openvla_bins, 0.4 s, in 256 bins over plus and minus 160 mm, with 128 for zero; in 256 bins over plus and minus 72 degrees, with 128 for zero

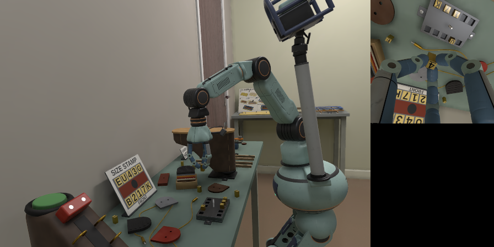R 63 154 969, 9 99 13, -46 16 -87, 12, tips 0 -14 146, 13 7 147, -11 7 147. Base. Camera 485, -8 -98 -17

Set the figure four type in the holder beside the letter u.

134 203 112 126 119 127 0 128 128 128 128 128 128 128 128 128 128 128 128
